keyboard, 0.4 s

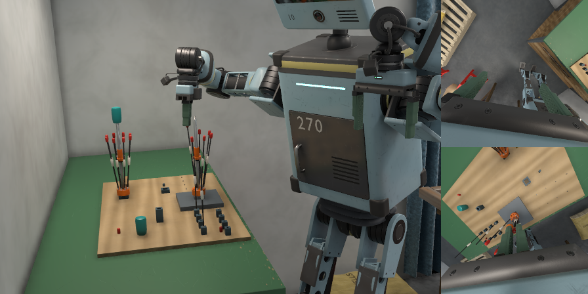R -124 352 1691, -7 99 -12, 21 13 97, 8. L 327 247 1061, 0 100 0, -65 0 76, 110. Base. Camera 625, -1 25 97, 100 4 0

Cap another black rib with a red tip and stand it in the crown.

R> f5 s2 x8
